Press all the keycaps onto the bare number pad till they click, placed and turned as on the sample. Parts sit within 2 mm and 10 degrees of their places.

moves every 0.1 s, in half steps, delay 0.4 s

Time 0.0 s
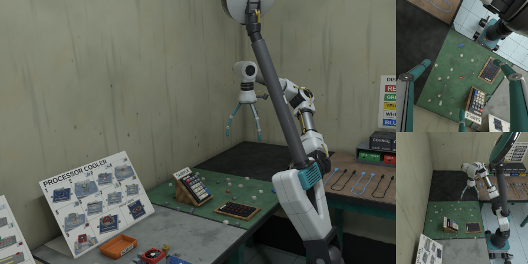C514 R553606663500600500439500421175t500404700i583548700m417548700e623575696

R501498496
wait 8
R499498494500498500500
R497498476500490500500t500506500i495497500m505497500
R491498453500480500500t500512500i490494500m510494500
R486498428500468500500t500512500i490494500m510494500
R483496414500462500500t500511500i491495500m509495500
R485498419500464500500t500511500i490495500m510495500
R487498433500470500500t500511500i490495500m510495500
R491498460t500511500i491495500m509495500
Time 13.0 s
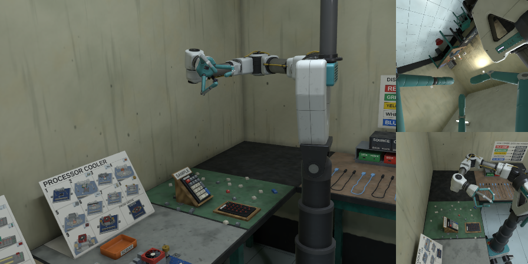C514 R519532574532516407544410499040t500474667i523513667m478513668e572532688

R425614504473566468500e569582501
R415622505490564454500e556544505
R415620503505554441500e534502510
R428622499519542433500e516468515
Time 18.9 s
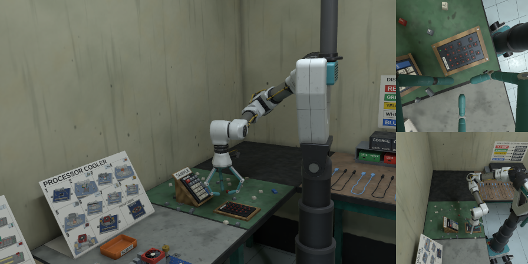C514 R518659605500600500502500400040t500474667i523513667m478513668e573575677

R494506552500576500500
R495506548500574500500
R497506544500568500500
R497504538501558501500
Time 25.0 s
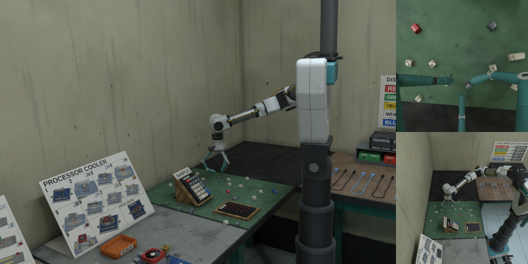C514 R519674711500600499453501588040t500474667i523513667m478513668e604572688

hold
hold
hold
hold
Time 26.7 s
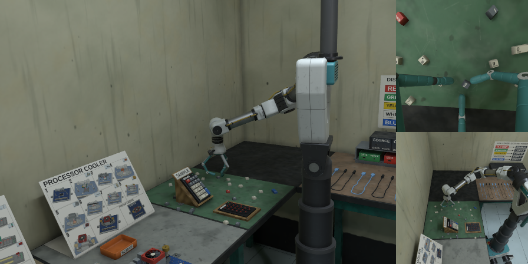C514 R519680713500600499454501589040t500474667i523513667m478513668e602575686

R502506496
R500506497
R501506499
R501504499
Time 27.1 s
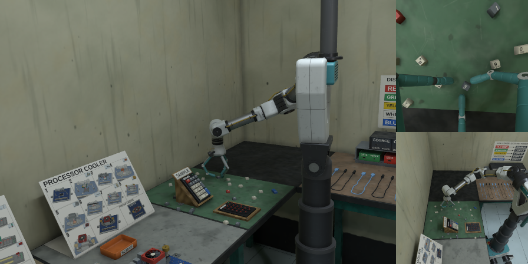C514 R519682713500600499454501589040t500474667i523513667m478513668e601576686

R503504497
R502504496
R500506497
R500506497
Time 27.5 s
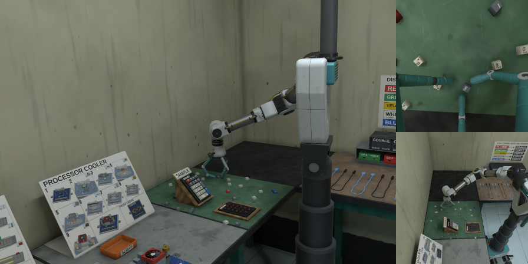C514 R519683713500600499454501589040t500474667i523513667m478513668e600577685

R501506499
R500496497t500500501
hold
Rm499501500
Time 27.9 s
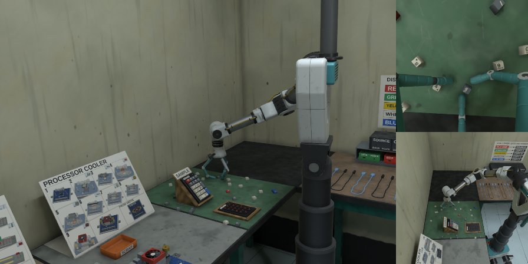C514 R519685713500600499454501589040t500474667i523513667m478513668e600577685

hold
hold
hold
R502500496
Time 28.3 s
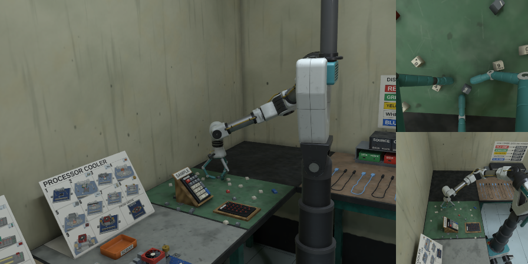C514 R519684713500600499454501589040t500474667i523513667m477513668e600578685

hold
hold
Rt500499501
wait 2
R501494499t500504500i496498500m504497500
R503488500501500501500t500505500
Rt500505500i496498500m504497500
Rt500505500i496498500m504498500
Rt500505500i496498500m504498500
Rt500505500i496498500m504498500
Rt500505500i496498500m504498500
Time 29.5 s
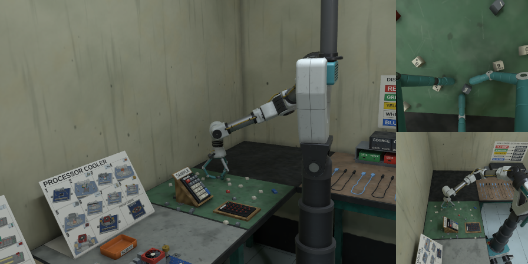C514 R519684713500600499454501589034t500478667i520512667m480512667e600577685

Rt500505500i496498500m504498500
Rt500505500i496498500m504498500
Rt500505500i501500500m501500500
Rt500505500m500501499
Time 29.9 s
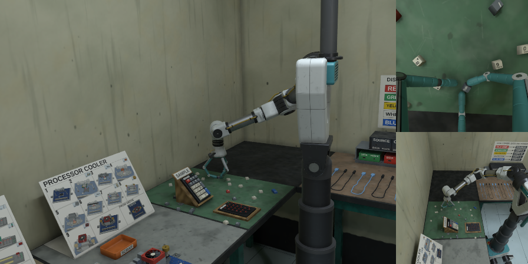C514 R519683713500600500454500589022t500484667i516509667m484509667e601577685

Rt500505500m500501499
Rt500505500
Rt500500499i499500500m501499500
R500494497t500500499i497499499m503498499
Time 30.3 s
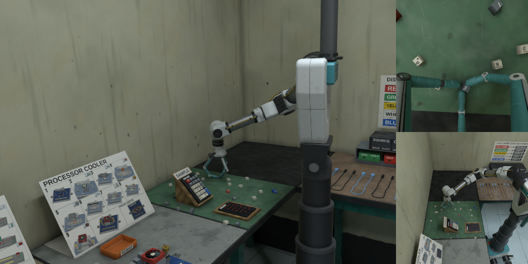C514 R519683714500600500454500589015t500490667i514508668m486507668e601577685

R500482497t500502500i498499500m501499500
R502468496t500500501i499500500
R503452489500492500500t500499500i499499499m502500499
R502446476500478500500t500500499i497499499m503499499
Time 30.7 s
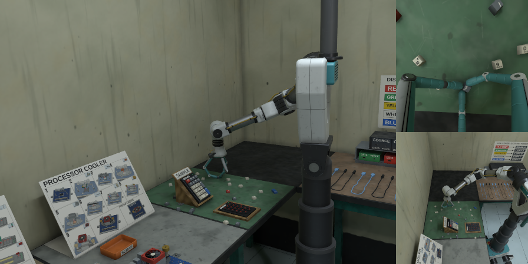C514 R519683713500600500454500589012t500495667i515508667m487508667e601577685

R502452458500456500500
R501466442500436500500t500502500
R503482429500424500500
R501490425500420500500
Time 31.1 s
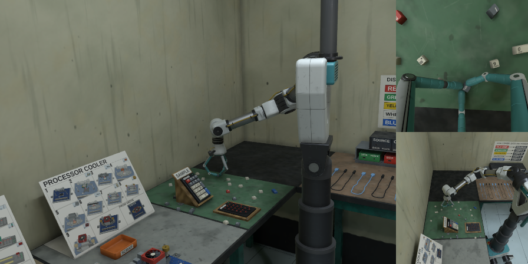C514 R519679713500600500453500588011t500495667i514508667m487507667e603575686

R503496424500420500500
R501496425500420500500e501492504
R503498427500420500500
R501496428500420500500
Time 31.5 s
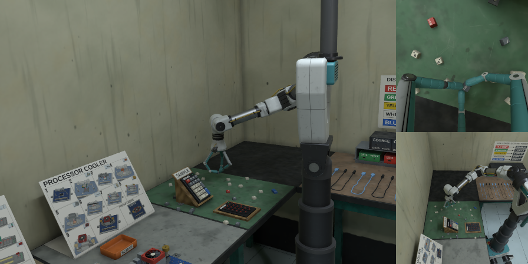C514 R519673703499600500422499563010t500497667i514507667m487506667e607572688

R503498427499422499500
R501496428499422499500
R501498428500422500500
R501498428500424500500
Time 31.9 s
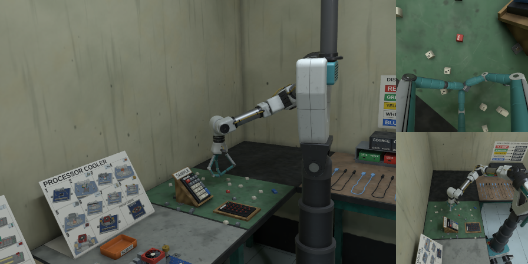C514 R519673692499600500403499524009t500497667i514507667m487506667e607571689

R503498429500424500500
R501496431500424500500
R501498431500424500500
R501498431500426500500e483498499
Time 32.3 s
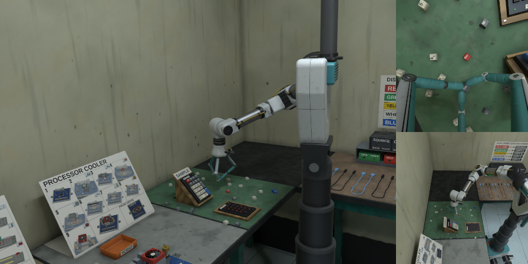C514 R519672679500600500403500475009t500497667i514507667m487506667e607571689

R501498431500428500500
R502496432500428500500
R502498432500428500500
R501496434500428500500
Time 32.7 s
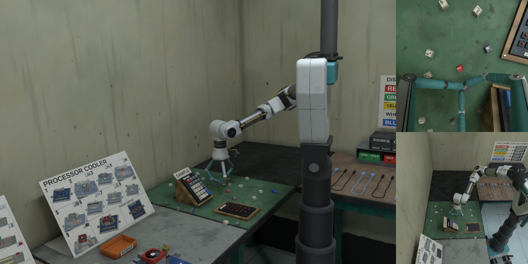C514 R520673667500600500425500434009t500497667i514507667m487506667e605572688

R502498432500428500500
R502498435500428500500
R502498435500430500500
R501498434500430500500
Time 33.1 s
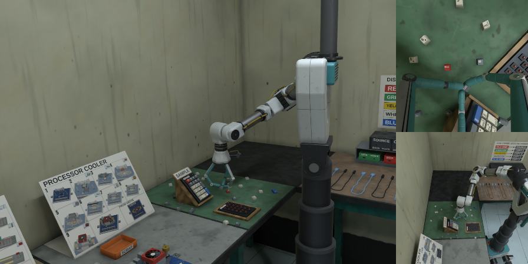C514 R520673655499600500461500408009t500497667i514507667m487506667e601573688

R501498436500430500500
R502498435500430500500
R501498436500432500500
R501498436500432500500e464498490
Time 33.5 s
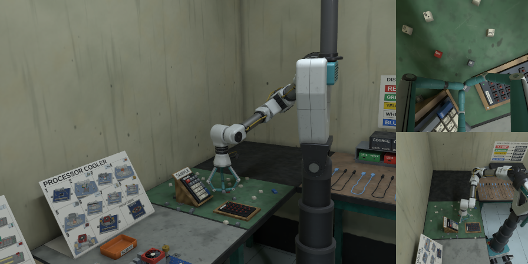C514 R520673644500600500505500400009t500497667i514507667m487506667e597574686

R502500438500432500500
R502504441500436500500
R502512452500450500500
R501518466500466500500
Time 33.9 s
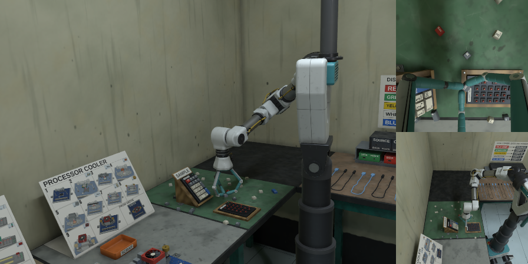C514 R520673631500600500551500414009t500497667i514507667m487506667e589575684

R502516482500482500500
R500508492500492500500
R502500496
hold
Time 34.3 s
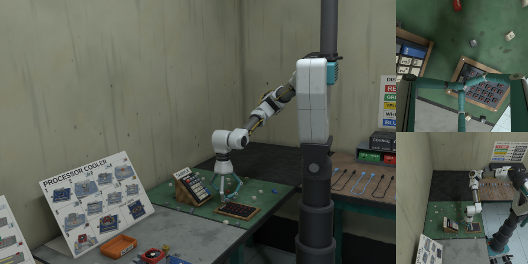C514 R520674622500600500577500436009t500497667i514507667m487506667e585576682

hold
hold
hold
R500500500
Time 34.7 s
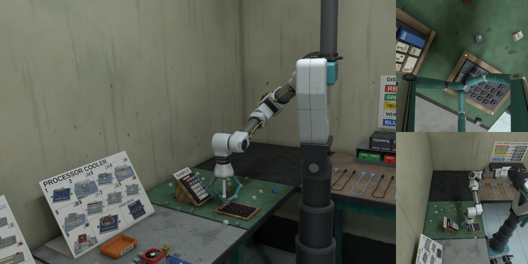C514 R520676620500600500582500443009t500497667i514507667m487506667e583577681

hold
hold
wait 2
R500500497500496500500
R499504496500494500500
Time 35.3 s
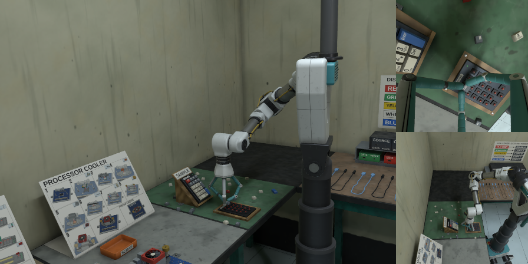C514 R520676621500600500582500442009t500497667i514507667m487506667e583577681

R499506496
R500506497
R501506499
R501506499
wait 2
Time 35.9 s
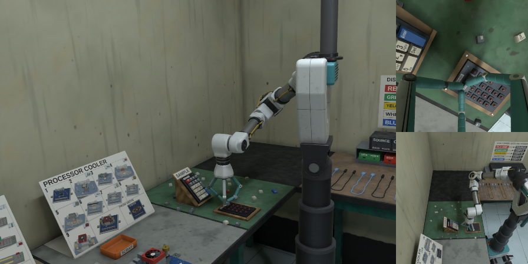C514 R520677620500600500583500445009t500497667i514507667m487506667e583577681

hold
hold
Rt500499500i498500499m502500499
Rt500493501i499500500m500501500
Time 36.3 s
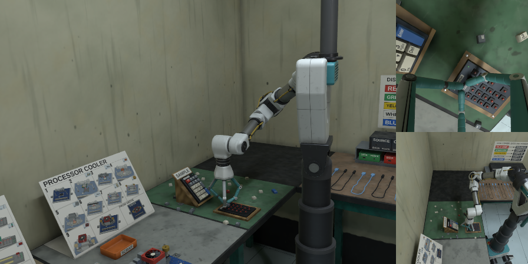C514 R520678621500600500583500445009t500497667i514507667m487506667e583577680

Rt500487501i501501500m498502500
Rt500487501i502502500
Rt500492500m498502500
Ri501501500
R500496497
R500492497
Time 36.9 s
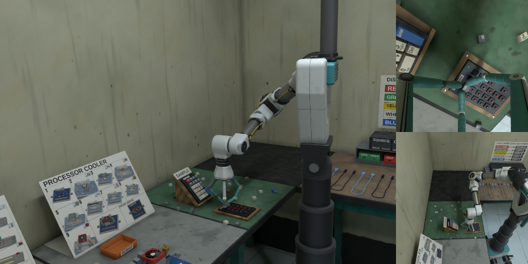C514 R520678621500600500583500445015t500490667i514508667m486507667e583577680

R504490496
R509488495
R510490493
hold
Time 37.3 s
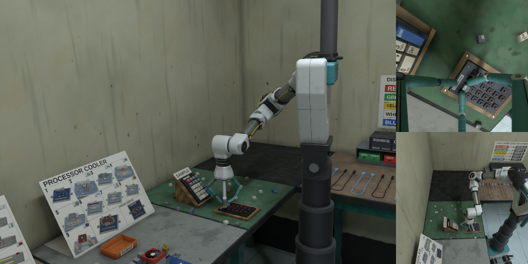C514 R520678621500600500583500445023t500482667i516509668m484509667e583577680

hold
hold
R503498494t500503500i498499500m502499500
R507498493t500505500i496497500m504497500
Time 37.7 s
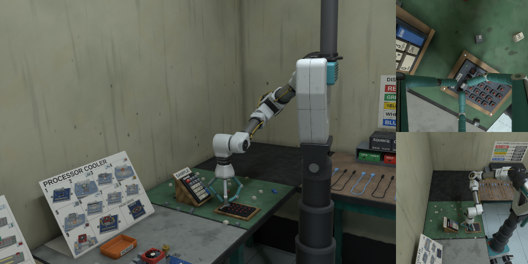C514 R521676620500600500583500445023t500482667i516509668m484509667e584577681

R507498493t500505500i496497500
R506500495t500505500i496497500m504498500
Rt500505500i496498500m504498500
R502502496t500505500i495498500m504498500
R500506497t500505500i495498500m504498500
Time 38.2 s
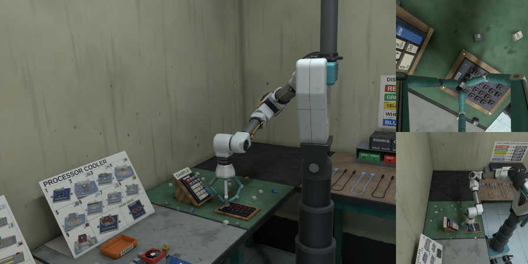C514 R522676619500600500583500445017t500486667i513507668m487507667e584577681

R501510499t500505500i496498500m504498500
R501512499t500505500i496497500m504498500
R503516497i496497500m504497500
Rt500501500i498498499m502499499
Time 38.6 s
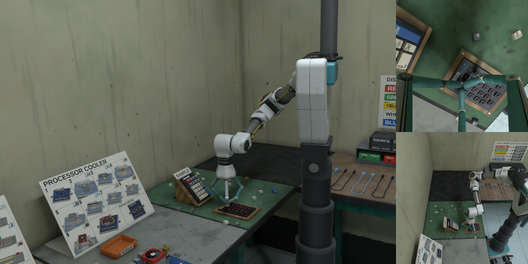C514 R522677619500600500583500445005t500492667i508505667m492505667e584577681

Rt500503498i495496497m505497497
R504508496t500505497i493495495m507495495
R506500497i492495496m508495496
R504492499t500505498
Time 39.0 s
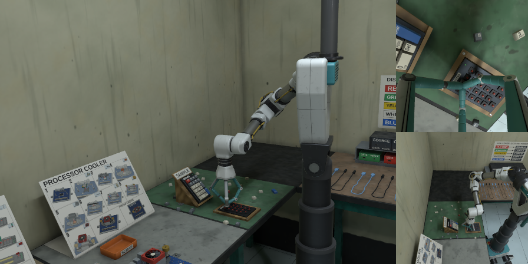C514 R522678619500600500583500445000t500496667i505504668m494504668e584578680

R504488499
R501488499
hold
hold
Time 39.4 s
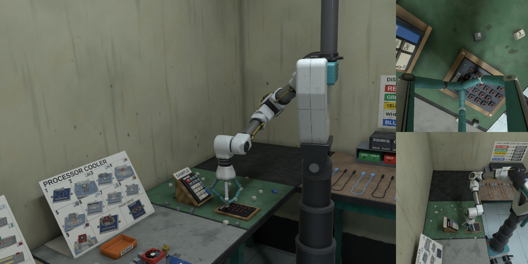C514 R522678619500600500583500445000t500496666i505503667m494503667e584578680

hold
R512488508500504500500m507496496
R528482521500512500500t500499499i498499498m502499498
R552482542500522500500t500487501i509506500m491505500
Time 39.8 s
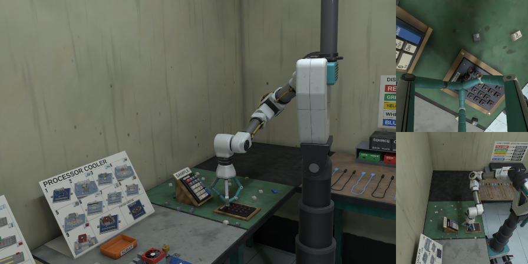C514 R522677619500600500583500445000t500496666i505503667m495503667e584577681

R571490559500532500500t500481501i517510500m484509500
R585496571500538500500t500481501i517510501m484509501
R589498575500540500500
R591498577501540499500t500496500
R585502574501540499500
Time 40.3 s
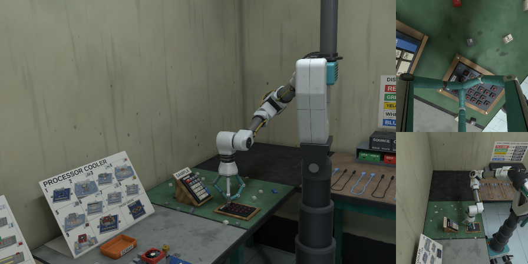C514 R526675623500600499580500439002t500492666i506504666m494504666e589575684

R574510562500534500500
R560522550500528500500
R539530530500516500500
R518534513
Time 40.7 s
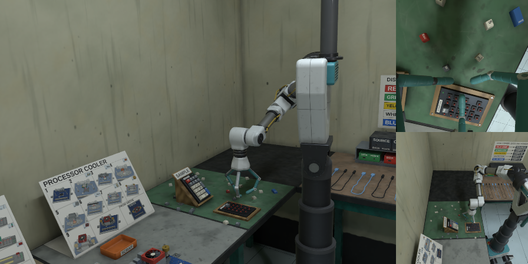C514 R541674636500600499563500422040t500474667i523513667m478513667e608569690

R504524502
hold
hold
hold
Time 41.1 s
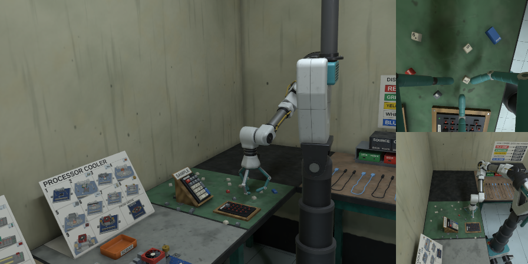C514 R553678646500600499548499412040t500474667i523514667m478513667e621565692

R503506500500502500500t500502500i498499500m502499500
R503512500t500505500i496497500m504498500
R503512500
R501508499t500504500i496498500m504498500
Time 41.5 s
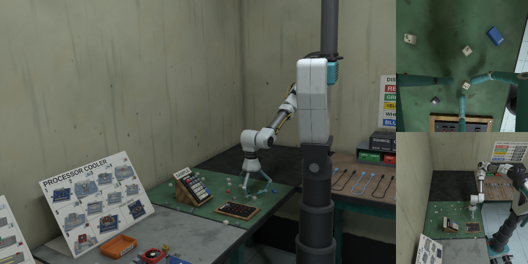C514 R553681647500600499547499412040t500474667i523514667m478513667e621566691

Rt500504500i496498500m504498500
Rt500504500i496498500m504498500
Rt500504500i496498500m504497500
Rt500504500i496498500m504497500
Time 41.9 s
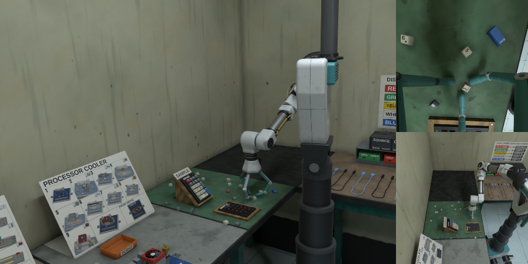C514 R554683647500600499547499412031t500478667i519511667m481511667e621567691

Rt500504500i496498500m504497500
Rt500504500i500500501m500501500
Rt500504501m500501500
Rt500504501
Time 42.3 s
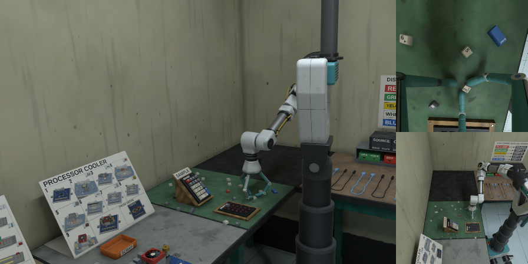C514 R554683647500600499547499412020t500483667i515509667m486508667e621567691

Rt500505500i500500499
Rt500505500
Rt500505500
Rt500505500
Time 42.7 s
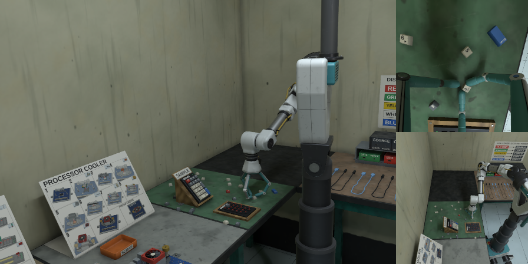C514 R554683647500600499547499412016t500489668i514508668m486508668e621567691

R502494496t500501499i497499499m503498499
R502482496t500500499i497498499m504498499
R502468496t500500499i496498499e504478507
R496452490501496501500
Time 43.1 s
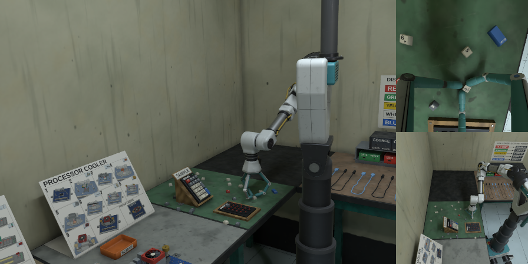C514 R554683647500600499547499412012t500495668i514508667m486508668e621567691

R491446478501492499500
R483454458501486499500
R475468444500480500500
R473484435500476500500
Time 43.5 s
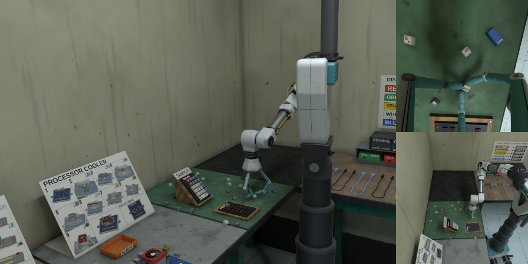C514 R554680647500600499547499412010t500496667i514507667m487506668e621565691

R471492431500474500500
R471496431500474500500
R471498431500474500500
R470498432500474500500
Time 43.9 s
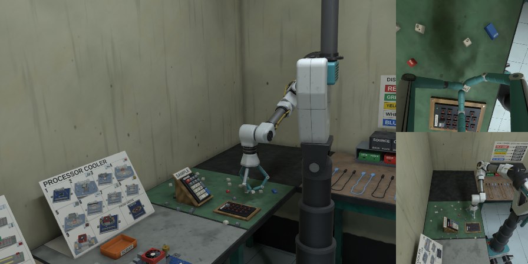C514 R550673640500600500555500416010t500496666i514507668m487506668e618565692

R471500431500474500500
R471500431500474500500
R474504434500476500500
R478512447500480500500
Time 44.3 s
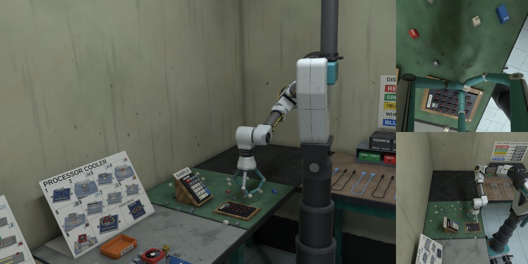C514 R545673628500600500567500426010t500496666i514507667m487506668e608571689

R484520463500486500500
R492516480
hold
R502500496
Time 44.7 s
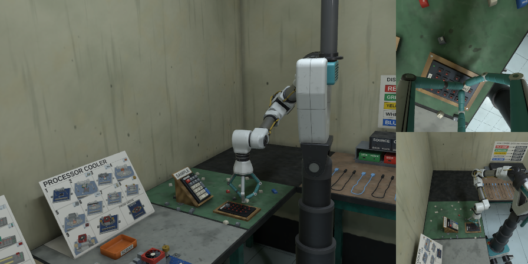C514 R540673617500600500578499438010t500496666i514507668m487506668e597577685

hold
hold
R500502497500498500500
R502504496500496500500
